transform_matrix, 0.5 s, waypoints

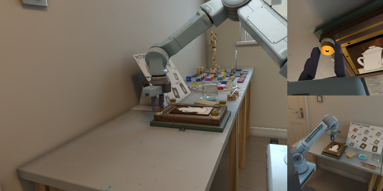R 552 -143 68, 0 1 -100, -25 -97 -1, 32. Base. Camera 203 691 304, 44 -87 -20, -90 -43 -7
matrix: 0.967 -0.253 0.003 0.552 -0.253 -0.967 0.010 -0.143 0.000 -0.010 -1.000 0.068; gripper: 0.032
base: 0.000 0.000 0.000

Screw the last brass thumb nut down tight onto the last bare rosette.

matrix: 0.983 -0.184 0.006 0.554 -0.184 -0.983 0.006 -0.141 0.005 -0.007 -1.000 0.069; gripper: 0.000
